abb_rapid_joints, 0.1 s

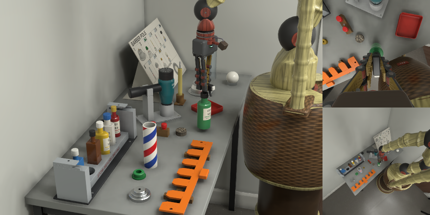R joints -21 -21 43 122 0 35 35, 328 117 193, 0 0 -100, -24 -97 0, 19. Torso joints 255. Camera -294 1675 874, 42 -81 -42, -89 -45 -2
MoveAbsJ [-21.3,-20.6,43.3,122.2,0.1,35.2,34.9], vmax, fine, tool0;
g_MoveTo 19.3;
Set_torso [254.6];

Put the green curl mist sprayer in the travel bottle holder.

MoveAbsJ [-23.8,-21.2,39.4,120.3,0.1,41.6,37.0], vmax, fine, tool0;
g_MoveTo 0.1;
